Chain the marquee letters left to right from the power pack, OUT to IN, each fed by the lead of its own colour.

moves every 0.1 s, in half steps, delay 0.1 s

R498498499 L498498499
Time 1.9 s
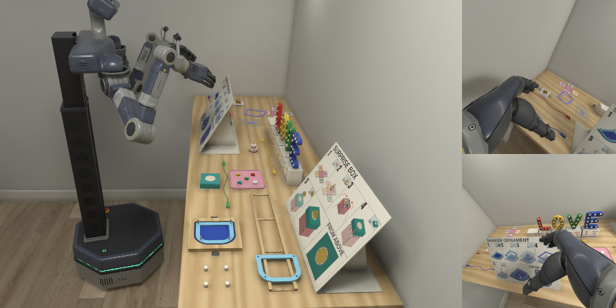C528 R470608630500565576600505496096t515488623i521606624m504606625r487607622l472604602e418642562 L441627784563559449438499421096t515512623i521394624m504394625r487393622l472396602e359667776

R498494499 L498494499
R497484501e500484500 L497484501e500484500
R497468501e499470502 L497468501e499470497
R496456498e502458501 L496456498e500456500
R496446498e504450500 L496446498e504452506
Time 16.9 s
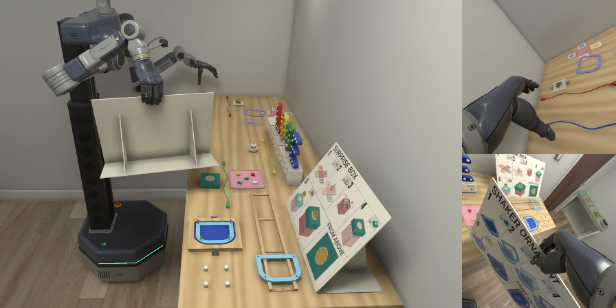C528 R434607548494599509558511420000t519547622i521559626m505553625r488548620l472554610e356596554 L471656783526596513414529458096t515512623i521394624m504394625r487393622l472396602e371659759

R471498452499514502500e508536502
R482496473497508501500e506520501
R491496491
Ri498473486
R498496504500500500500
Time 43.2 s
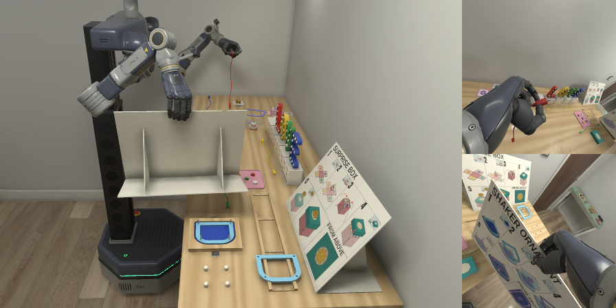C528 R464607520494599509552511415000t518547622i520559626m503553624r489549619l472554610e392602534 L506607737505545411400499494001t518464605i518441607m506455563r490457555l478458551e426640762

L496498503498500499500
hold
L497500501
Ri499472486r500499500
B500498500
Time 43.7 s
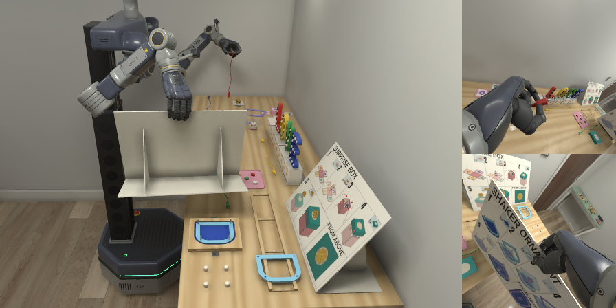C528 R464607520494599509552511415000t518547622i520559626m503553624r488549619l472554610e392602534 L506607737505544411400500494001t518464605i518441607m506455563r490457555l478458551e426640761

B500492500
B500481500
B500469499
B500459499
Rr500497499 B499452499
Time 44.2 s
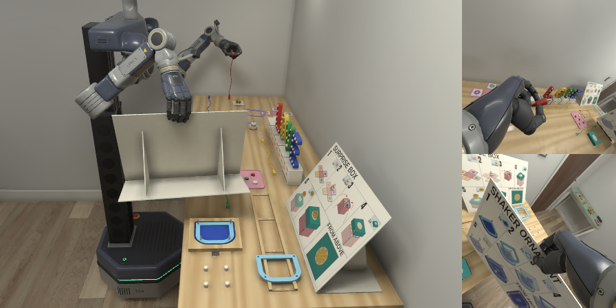C528 R465607508494599509552510415000t518547622i521559626m503553624r488549620l472554610e392602522 L507607725505544410400500494001t518464605i518441607m506455563r490457555l478458551e427640749

B499446499
B500441499
B500439499
L499500502 B499440498
Rr501496498 B499443498
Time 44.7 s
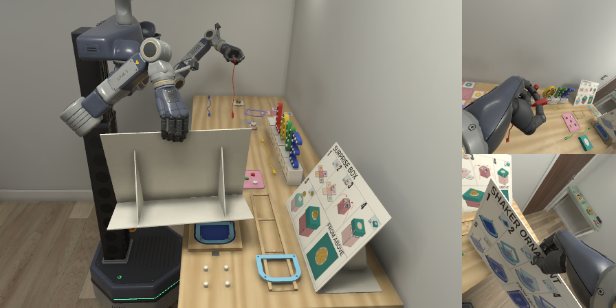C528 R466607475494599509552511415000t518547622i521559626m503553624r488549620l472554610e393601490 L510607692504544410400500495001t518464605i518441607m506455563r490457555l478458551e429640717

B500447499
B500453499
B500462499
B500472500
B500483500
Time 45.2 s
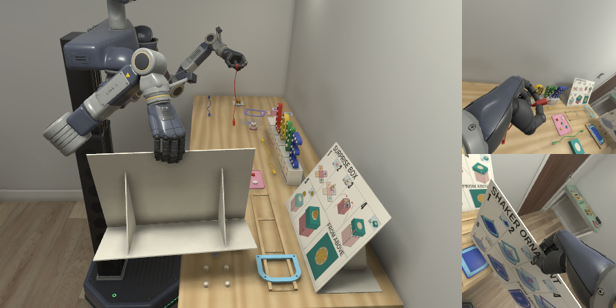C528 R467608450494599509551511415000t518547622i521559626m503553624r488548620l472554610e394601466 L511607667504545411400500495001t518464605i518441607m506455563r490457555l478458551e431640693

hold
hold
hold
hold
hold
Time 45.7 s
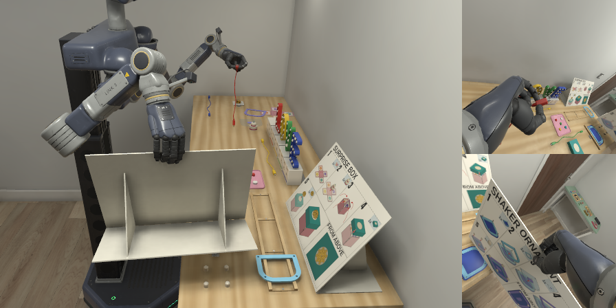C528 R467607451494599509551510415000t518547622i521559626m503553624r488549620l472554610e394601465 L511607667504544410400500495001t518464605i518441607m506455563r490457555l478458551e431640692

hold
hold
hold
hold
L500500496500494500500
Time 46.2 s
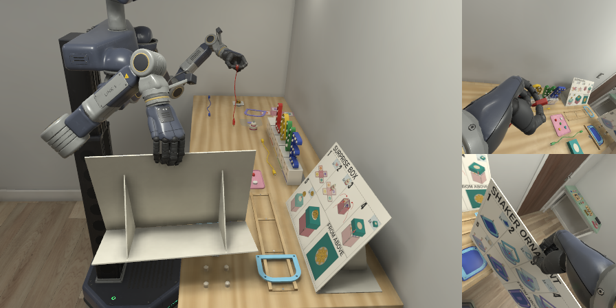C528 R467607450494599509551511415000t518547622i521559626m503553624r488548620l472554610e394602465 L511607666504544410400500495001t518464605i518441607m506455563r490457555l478458551e431640692

L504498479500486500500
L515498449500476500500
L527498420500466500500t501487493i503514491
L533500400502458501500
L535498395501456498500
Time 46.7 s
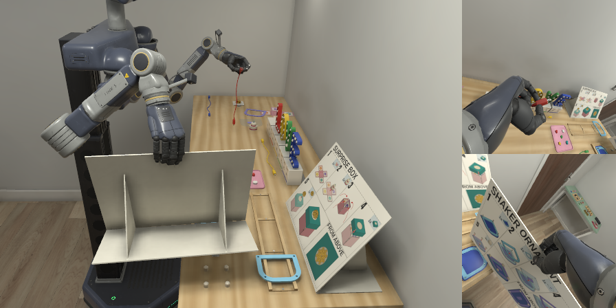C528 R467607450494599509551511415000t518547622i521559626m503553624r488548620l472554610e394601465 L518607650526545415405499470001t518464605i518441607m506455563r490457555l478458551e431647684

L536498393501456498500
L536500393500454500500
L537502396500454500500e567494456
L536510402500454500500e571490448
L527536429500460500500e540504447
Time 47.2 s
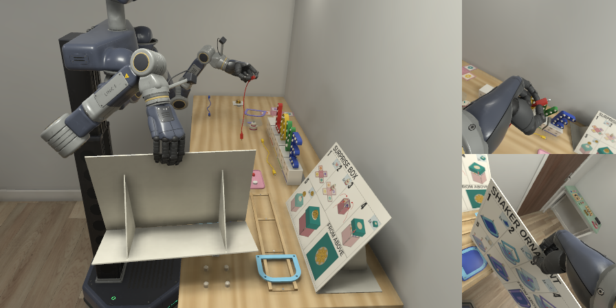C528 R467607449494599509551511415000t518547622i521559626m503553624r488548620l472554610e394601465 L530608621559546433425499434001t518464605i518441607m506455563r490457555l478458551e445648672

L518564469502466501500e498524454
L510576530506468505500e466532474
L501574579508470511500e451530491
L498570602509470513500e449526499
L498566606509468513500e458520499
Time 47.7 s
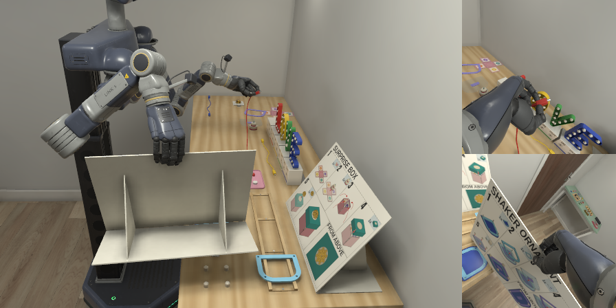C528 R467607450495599509551511415000t518547622i521559626m503553624r488548620l472554610e394601465 L533628631572553456448500415001t518464605i518441607m506455563r490457555l478458551e437655666

L500566603508468515500e465514498
L500568598506468519500e474510498
L498574593507468521500e483506498
L498580589506468523500e489504499
L498588580503470526500
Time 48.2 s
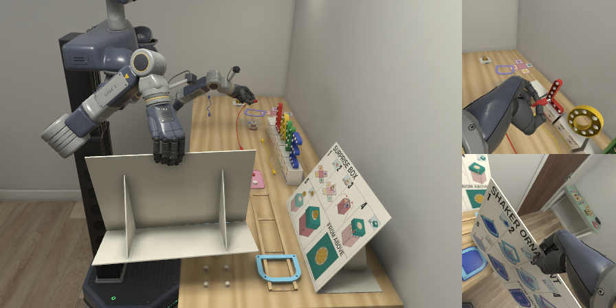C528 R467607449494599509551511415000t518547622i521559626m503553624r488548620l472554610e394601465 L534648658571568482476499403001t518464605i518441607m506455563r490457555l478458551e430658665

L498594571502472528500
L501598561501474530500
Rm502490495 L504596554499476529500e526488511
L511592546498480526500e533484514
L520586539498482521500e540480509
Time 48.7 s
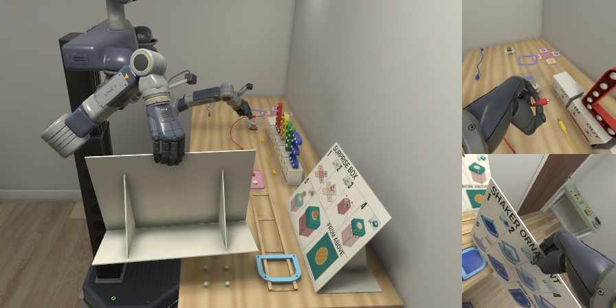C528 R467607449494599509551511415000t518547622i521559626m503553625r488549620l472554610e394602465 L534676674553585496500496400001t518464605i518441607m506455563r490457555l478458551e434656666

L533572528497488514500
L538556517498494508500
L531536509
L521518504
L509506500500500500500
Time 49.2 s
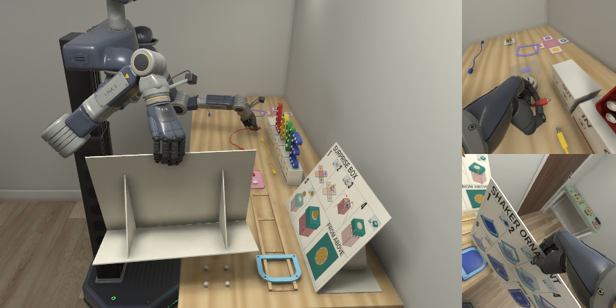C528 R467607449494599509551511415000t518547622i521559626m504553625r488549620l472554610e394602465 L543690679546589498506495400001t518464605i518441607m506455563r490457555l478458551e443651666

hold
hold
L496500503
hold
hold
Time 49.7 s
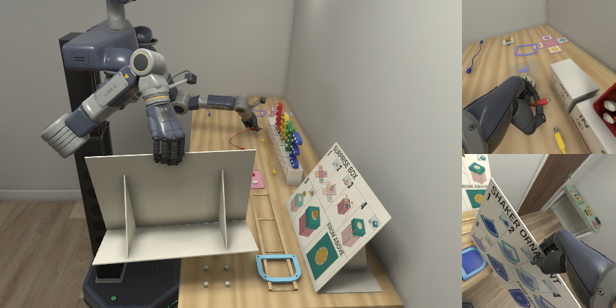C528 R467607449494599509551511415000t518547622i521559626m504553625r488549620l472554610e394602465 L543690679546589498506495400001t518464605i518441607m506455563r490457555l478458551e444651666

hold
L511500501500498500500
L521500499500496500500
L523498498498496499500
L520498501498496499500
L516498504
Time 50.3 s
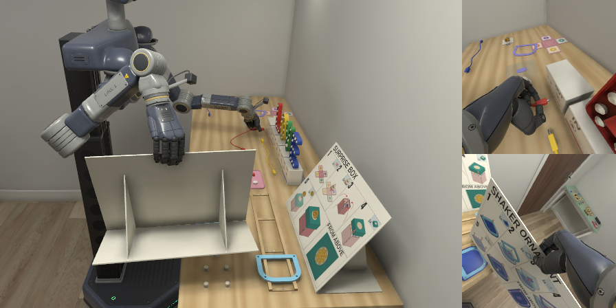C528 R467607449494599509551511415000t518547622i521559626m504553625r488549620l472554610e394601465 L548690678546589499509495401001t518464605i518441607m506455563r490457555l478458551e450648665

L512498504
L509498505
L505500503
L504500500
L504498502
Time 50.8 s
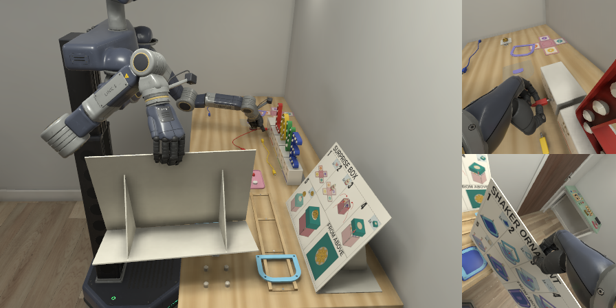C528 R467607449494599509551511415000t518547622i521559626m504553625r488549620l472554610e394602465 L551690679546589499509494401001t517464605i518441607m506455563r490457555l478458551e452646665

L505498503
L506498501
L506496501
L506496501
hold
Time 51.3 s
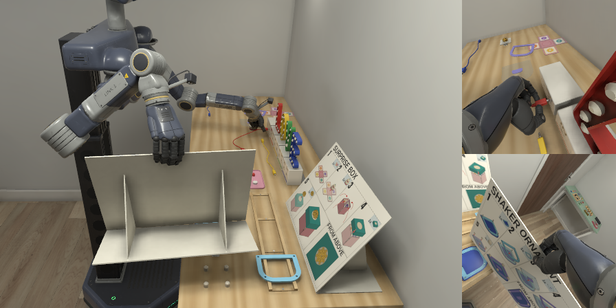C528 R467607449494599509551511415000t518547622i521559626m504553625r488549620l472554610e394601465 L552690679546589499510494401001t516464605i518441607m506455563r490457555l478458551e453645665

hold
hold
hold
hold
hold
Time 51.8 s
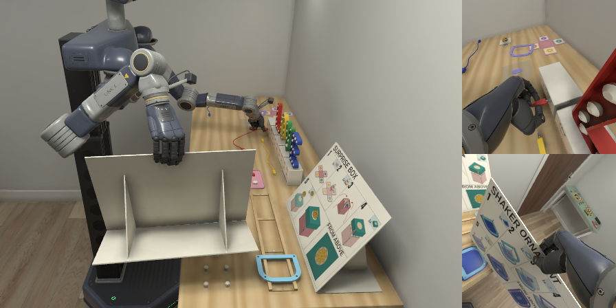C528 R467607449494599509551511415000t518547622i521559626m504553625r488549620l472554610e394601465 L552690679546589499510494401001t516464605i518441607m506455563r490457555l478458551e453645665

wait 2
Lt504482490i504519486
L504496500t504481489i504520485
L506496501t505479488i505521484
L509496500
L512496499
L513494500
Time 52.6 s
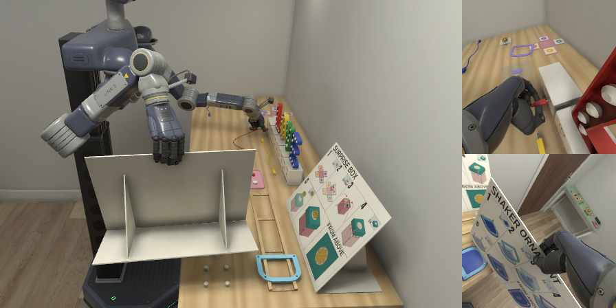C528 R466607449495599509551511415000t518547622i521559626m504553625r488549620l472554610e394601465 L552690679546589500510494401001t516464606i518441607m506455563r490457555l478458551e454645664

L514494498
L516494499
L519494498
L516494499
hold
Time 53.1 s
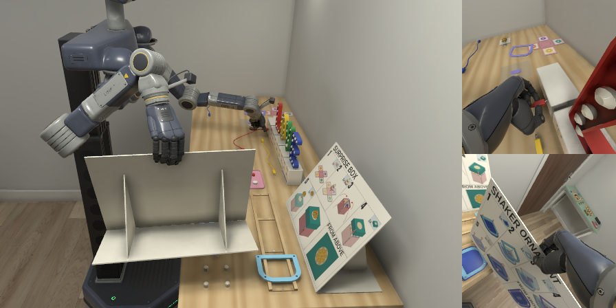C528 R466607450495599509551511415000t518547622i521559626m504553625r488549620l472554610e394601465 L554690679546589500510494401001t515464606i518441607m506455563r490457555l478458551e456643664

L507496499
hold
hold
hold
L510496498
L513498497
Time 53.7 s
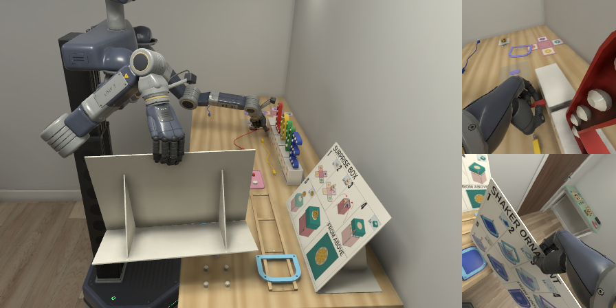C528 R466607450495599509551511415000t518547622i521559626m504553625r488549620l472554610e394601465 L555690679546589500510494401001t516464606i518441607m506455563r490457555l478458551e456643664

Ri499473486m501490495r501495497
hold
hold
Rr500497498 L509498500500500500500t503488494i502512493
L506498501t501500500i500501500
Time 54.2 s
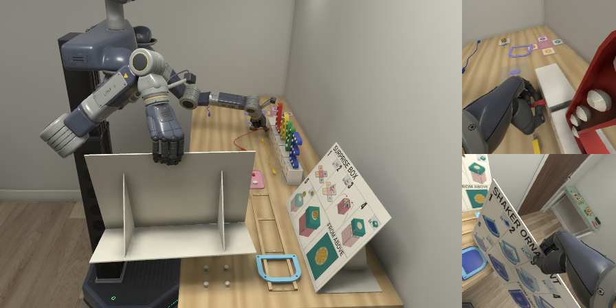C528 R466607449495599509551511415000t518547622i520559626m504553625r489548619l472554610e394601465 L555690679546589500510494401001t515464606i518441607m506455563r490457555l478458551e457643664

L504500502498500499500t500502500i500499500
L499500502t501503501i500497500
Lt500503501
Lt500501500
Lt500501499m500501503r500501502l500501501
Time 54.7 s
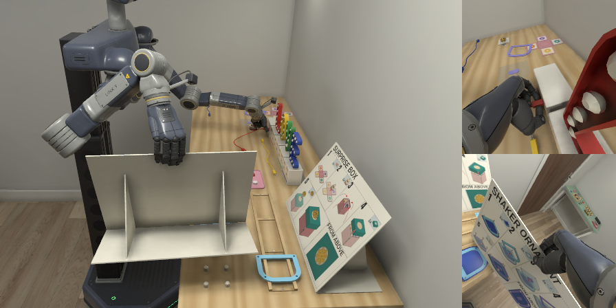C528 R467607449494599509551511415000t518547622i520559626m503553625r488548619l472554610e394602465 L555690678546589499510494401005t516467607i518438607m506455563r490457555l478458551e456643664

Lt501501500m500500506r500504504l501503503
Lt501502500m500500506r500501505l501502505
Lm500500506r500501503
L497500501t501501500i500499501m500501505r500499504l500500502
Lr500500504l500500502
